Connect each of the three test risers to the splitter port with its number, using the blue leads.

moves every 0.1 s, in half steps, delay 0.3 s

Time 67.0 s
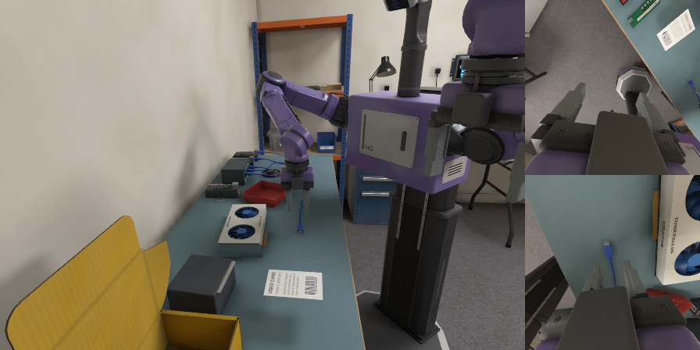C522 R522612447500600501400500509040e506525524 L570545340500600500451500587094e648515358

hold
hold
hold
hold
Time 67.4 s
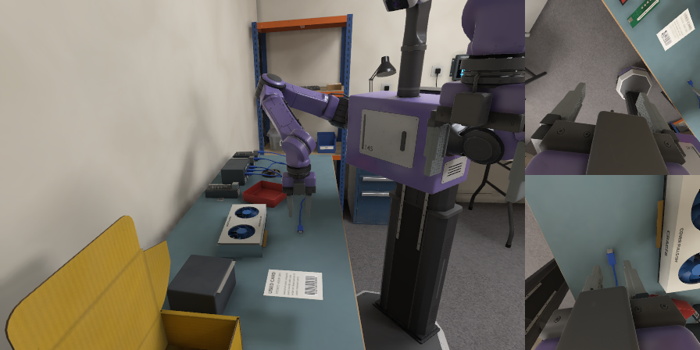C522 R522614444500600500400500509040e505527520 L570545340500600500451500587094e648515358

hold
R500516504500500500497
R503532508500500500496
R505556512
R505566512e488536495
R503560508e489534493
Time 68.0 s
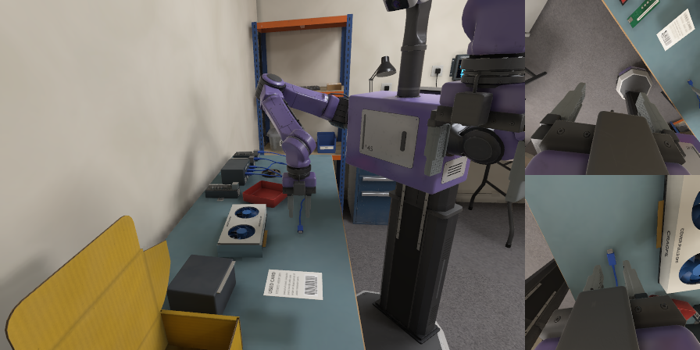C522 R522615445500600500400500509036e505527520 L570545340500600500451500587094e648515358

R500542504
R500520500498500500500
R500508500498500500464
hold
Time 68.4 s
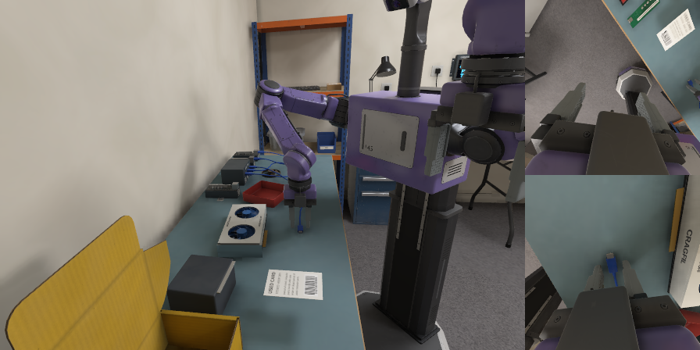C522 R523625446500600500400500509036e504532519 L570545340500600500451500587094e648515358

hold
hold
hold
hold
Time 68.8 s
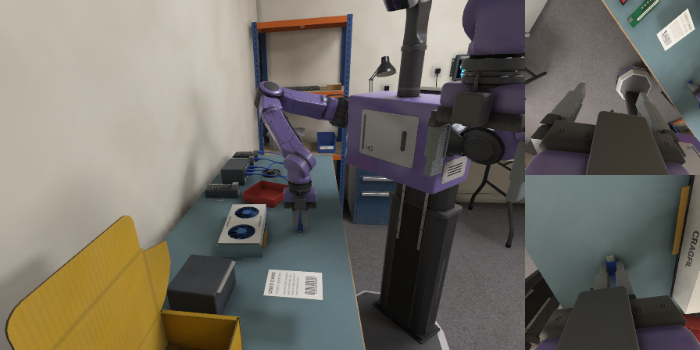C522 R523627446500600500400500509016e503534519 L570545340500600500451500587094e648515358

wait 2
R500498500
R500488502500502500500
R500474502500506500500
R497446508500516500500
R491420515500530500500e513454535
R488398523500548500500e520440549
R482388529502562498500e527434556
